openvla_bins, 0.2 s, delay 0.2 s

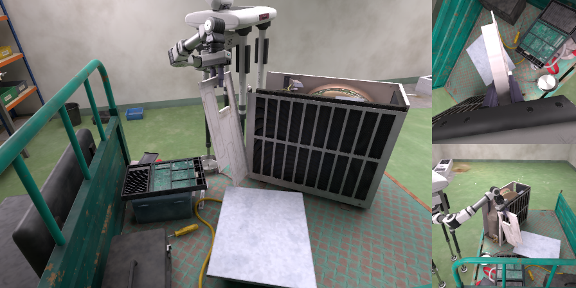R 6 -238 1016, 5 99 10, -83 -2 56, 21. Camera 891, -4 -85 -52

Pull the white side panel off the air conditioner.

133 138 123 120 156 129 1
